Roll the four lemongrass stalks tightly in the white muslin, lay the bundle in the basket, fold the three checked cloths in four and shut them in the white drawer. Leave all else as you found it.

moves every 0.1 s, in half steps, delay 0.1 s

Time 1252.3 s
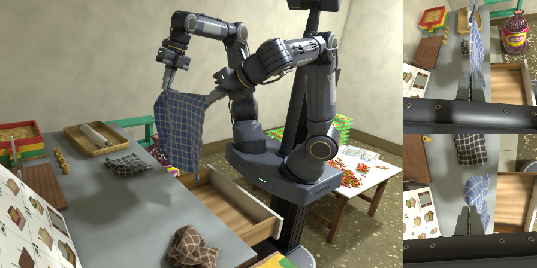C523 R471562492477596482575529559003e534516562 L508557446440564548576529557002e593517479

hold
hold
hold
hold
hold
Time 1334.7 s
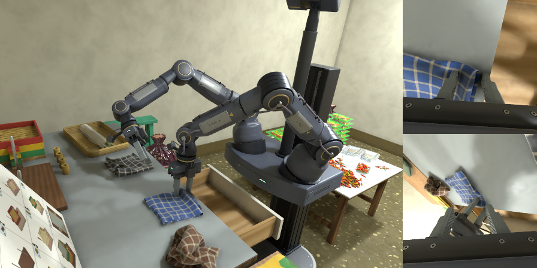C523 R458628476553560440513564575055e481559558 L492651464496600496579505561042e557547451

hold
L502500500500500500492
hold
L502498500500500500492
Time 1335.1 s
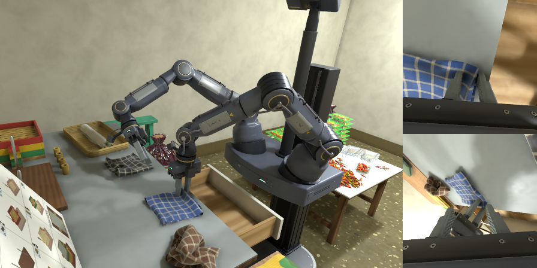C523 R458628476553560440513564575055e481559558 L492651464496600496579505561026e557547451

hold
L502500500500500500492
hold
L504502500500502500496
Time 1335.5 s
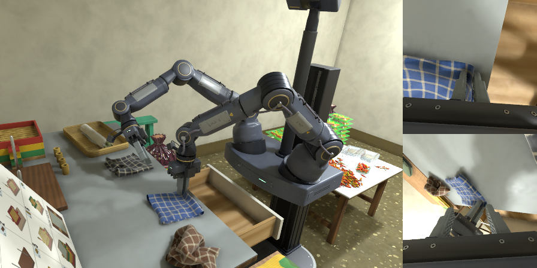C523 R458628476553560440513564575055e481559558 L492651464496600496579505561011e557547451

hold
L504500500502500500497
hold
hold
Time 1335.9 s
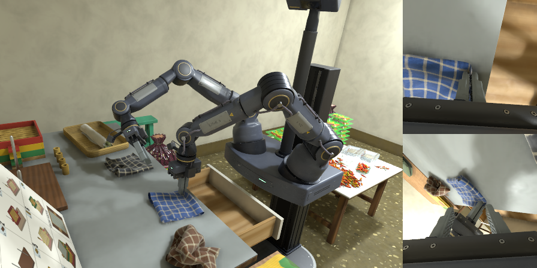C523 R458628476553560440513564575055e481559558 L492651464496600497580505560003e557547451

L502500500
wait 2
L502490498501500506500
L502480496503500510500
L501466494505502516500
L501458492508502521500
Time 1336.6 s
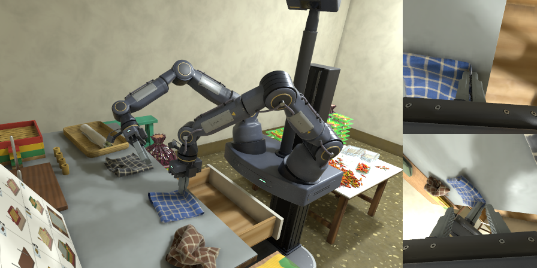C523 R458628476553560440513564575055e481559558 L492649464493600498579507560003e559545450

L499454488510504525500
L499456486512504525500
L497456486512506527500
L497456486511506529500
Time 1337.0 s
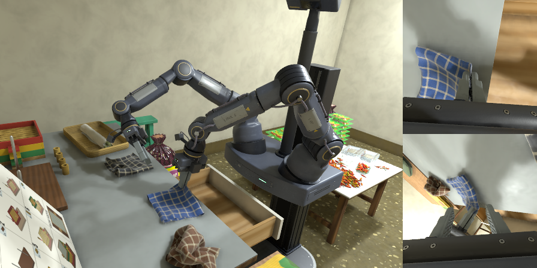C523 R458628476553560440513564575055e481559558 L492641462476597505579516559003e569539444

L497458486511506529500
L497462484512506527500
L499470488508504521500
L501480492507502515500
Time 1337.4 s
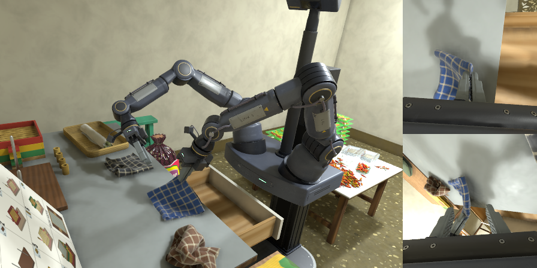C523 R458628476553560440513564575055e481559558 L491632458458590514577528557003e580537437

L500490498
hold
hold
R502498500 L502498500
